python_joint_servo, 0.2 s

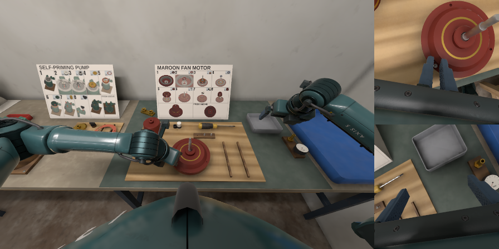R joints 42 62 -35 111 -129 87 49, 509 -368 972, 48 -13 -87, -27 -96 0, 110. L joints 72 37 -95 128 -136 76 69, 389 57 892, 41 -21 -89, -46 -89 0, 13. Torso joints 405. Base. Head 0 45. Camera 111 0 1336, 71 0 -70, 0 -100 0
right.servo_j([0.728, 1.081, -0.616, 1.942, -2.257, 1.520, 0.862])
right.gripper.move(0.110)
left.servo_j([1.263, 0.651, -1.655, 2.239, -2.379, 1.319, 1.197])
left.gripper.move(0.013)
torso.move(0.405)
base.move(0.000, 0.000, 0.000)
head.move(0.001, 0.779)

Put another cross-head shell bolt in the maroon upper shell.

right.servo_j([0.740, 0.990, -0.673, 1.950, -2.301, 1.505, 0.818])
right.gripper.move(0.070)
left.servo_j([1.299, 0.739, -1.604, 2.272, -2.314, 1.349, 1.205])
